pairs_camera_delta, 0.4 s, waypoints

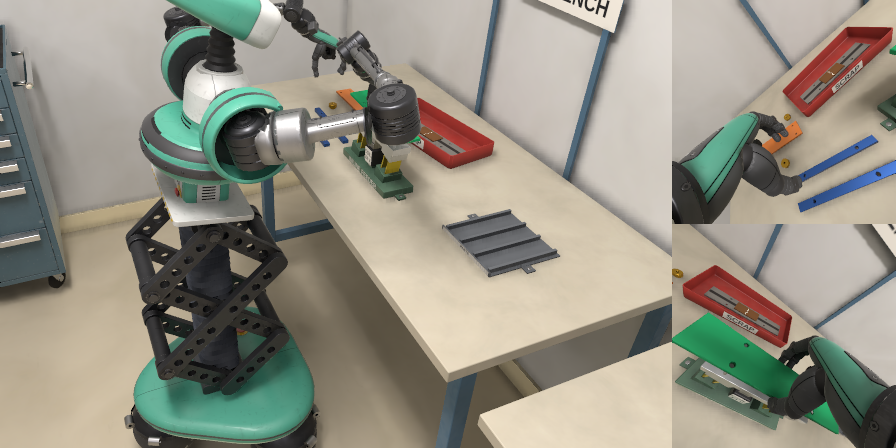R 127 -288 1630, -2 81 59, 92 -22 33, 51, tips 14 11 125, 25 77 126, 6 77 126, -10 43 56, -22 42 51. L -22 -463 1892, -2 81 58, -92 21 -33, 64, tips 15 -7 124, 24 -86 126, 6 -86 126, -10 -40 66, -21 -39 60. Base. Camera 1750, 2 -81 -58

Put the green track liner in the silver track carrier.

R: position x=+0 y=+9 z=+6 rotation rx=-0.1 ry=-0.1 rz=+0.0 grip=-15 thumb thumb_x=+2 thumb_y=+21 thumb_z=-2 index index_x=-1 index_y=-10 index_z=-1 middle middle_x=+0 middle_y=-10 middle_z=-3 ring ring_x=+0 ring_y=-1 ring_z=+0 little little_x=+0 little_y=+0 little_z=+0 | L: position x=+0 y=+0 z=+0 grip=-1 thumb thumb_x=+0 thumb_y=+0 thumb_z=+0 index index_x=+0 index_y=+0 index_z=+0 middle middle_x=+0 middle_y=+0 middle_z=+0 ring ring_x=+0 ring_y=+0 ring_z=+0 little little_x=+0 little_y=+0 little_z=+0 | base forward=+0 left=+0 turn_left=+0.0
